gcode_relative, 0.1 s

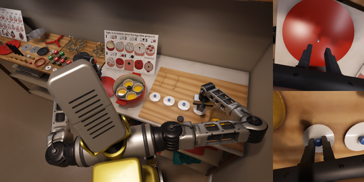R 294 -484 32, 0 0 -100, 35 94 0, 17. L 612 154 89, 0 0 -100, 90 -43 0, 30. Base. Camera -163 -129 964, 59 2 -81, -12 -99 -12

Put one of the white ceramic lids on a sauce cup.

T1 G91 G1 X0.0 Y0.0 Z0.0 A0.0 B0.0 C0.0 S0.2
